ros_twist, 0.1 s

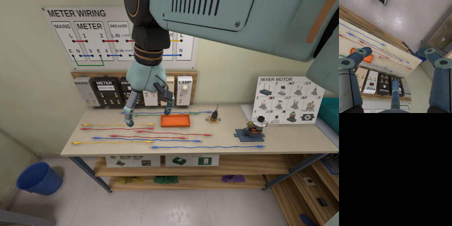R 345 261 415, -1 18 -98, 3 98 18, 111, tips 0 -65 146, 54 31 146, -54 32 146. Base. Camera 54 205 692, 70 -4 -72, -6 -100 0

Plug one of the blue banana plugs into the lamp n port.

twist: {linear: {x: 0.174, y: -0.091, z: -0.099}, angular: {x: 0.40, y: 0.01, z: -0.05}}
gripper: {position: 0.093}
thumb: {thumb_x: 0.000, thumb_y: 0.032, thumb_z: 0.000}
index: {index_x: -0.044, index_y: -0.020, index_z: -0.001}
middle: {middle_x: 0.043, middle_y: -0.018, middle_z: -0.001}
cmd_vel: {linear: {x: 0.000, y: 0.000}, angular: {z: 0.00}}
